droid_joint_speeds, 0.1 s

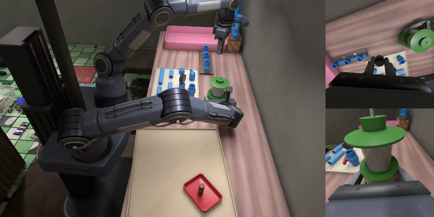R joints -12 75 7 57 51 59 64, 566 183 865, -16 91 -37, 98 18 0, 89. L joints -21 46 -63 54 22 89 132, 567 345 1034, 0 0 -100, -35 -94 0, 27. Torso joints 461. Base. Camera 398 -681 1587, -7 73 -68, 99 11 0

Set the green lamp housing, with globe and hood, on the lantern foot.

[0.00, 0.00, 0.00, 0.00, 0.00, 0.00, 0.00, 0.28, 0.00, 0.00, 0.00, 0.00, 0.00, 0.00, 0.00, 0.84, 0.000, 0.000, 0.000, 0.00]
